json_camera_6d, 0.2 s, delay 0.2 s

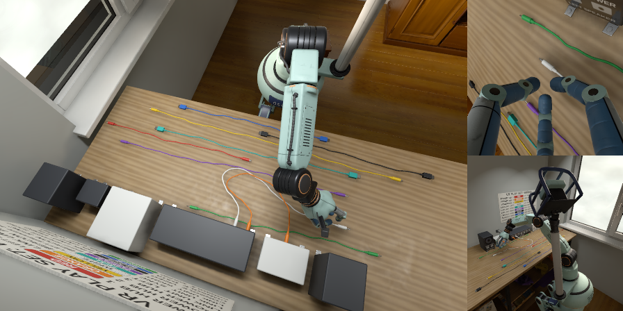R 306 192 752, 64 51 58, -69 2 73, 16, tips 0 -16 147, 14 8 147, -14 8 146. Base. Camera 1649, -6 -41 -91
{"arm": {"position": [0.306, 0.192, 0.752], "rotation": [-0.354, 0.862, -0.361, -0.686, 0.023, 0.727], "gripper": 0.016, "thumb": [0.000, -0.016, 0.147], "index": [0.014, 0.008, 0.147], "middle": [-0.014, 0.008, 0.146]}, "base": [0.000, 0.000, 0.000]}

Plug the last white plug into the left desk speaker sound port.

{"arm": {"position": [0.309, 0.206, 0.790], "rotation": [-0.354, 0.862, -0.363, -0.686, 0.024, 0.727], "gripper": 0.016, "thumb": [0.000, -0.015, 0.147], "index": [0.014, 0.008, 0.147], "middle": [-0.014, 0.008, 0.147]}, "base": [0.000, 0.000, 0.000]}
